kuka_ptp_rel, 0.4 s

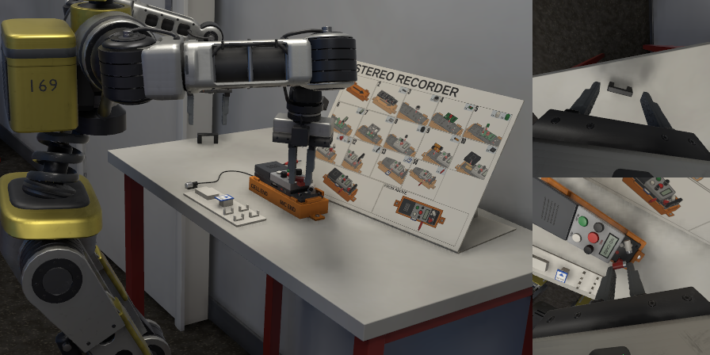R joints 95 18 -107 98 -87 74 -161, 415 -31 78, 0 0 -100, 86 -52 0, 21. L joints 97 85 -112 97 -91 75 -88, 369 481 59, -1 0 -100, 99 -16 -1, 72. Torso joints 391. Base. Camera -181 -1461 615, 32 89 -33, 94 -33 4

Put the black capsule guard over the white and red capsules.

R: PTP_REL {A1 -1.05, A2 -0.45, A3 -0.58, A4 -0.66, A5 -0.94, A6 -0.79, A7 0.03}
R: GRIP(11.7)
